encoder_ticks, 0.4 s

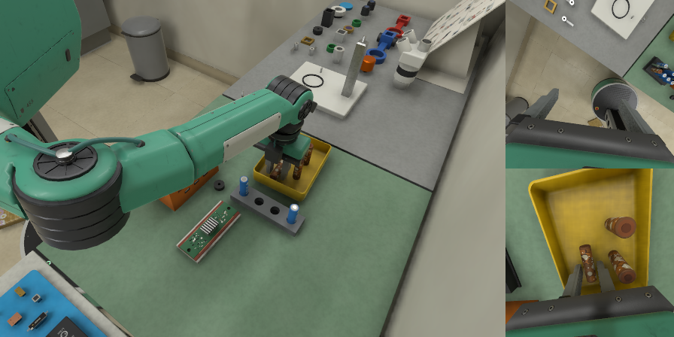R joints 88 16 -100 74 -89 80 -12, 670 -38 16, 0 0 -100, 94 -33 0, 27. L joints 120 70 -94 109 109 -110 42, 479 403 304, 0 0 -100, 0 -100 0, 110. Torso joints 527. Camera 686 -494 582, -10 62 -78, 98 19 3
3051,2227,916,2894,1036,2957,1914,27,3419,2846,979,3290,3283,801,2525,110,527

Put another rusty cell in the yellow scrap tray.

3069,2231,925,2903,1047,2976,1917,27,3419,2846,980,3290,3283,801,2525,110,527
